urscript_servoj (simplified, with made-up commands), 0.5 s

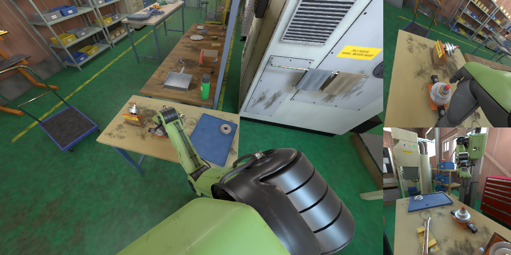R joints 18 -5 103 -84 -7, 564 -116 1021, 0 0 -100, 99 12 0, 72, tips 15 -12 123, 15 106 124, 7 44 74, -10 40 66. Torso joints 868. Base. Head -32 54. Camera 112 -39 1614, 50 -31 -80, -53 -85 0
servoj([0.3113, -0.0811, 1.7890, -1.4584, -0.1234])
rq_move(65)
set_thumb([0.015, -0.012, 0.123])
set_index([0.015, 0.106, 0.124])
set_middle([0.007, 0.044, 0.074])
set_ring([-0.010, 0.040, 0.066])
set_torso([0.868])
set_base([0.000, 0.000, 0.0000])
set_head([-0.5587, 0.9354])

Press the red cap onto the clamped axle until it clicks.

halt
